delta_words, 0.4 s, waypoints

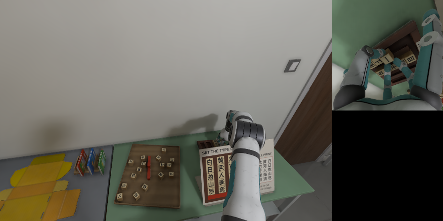R 399 817 724, 0 100 0, -99 0 -11, 28, tips 0 -21 147, 102 -33 138, 13 18 146, -13 18 146, -107 -34 135. Base. Camera 876, 0 58 81, 100 0 0

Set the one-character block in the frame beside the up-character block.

R right 1 down 4 away 1 close 15t500503499i500500500m499497499r501499499l500500500 B499500500
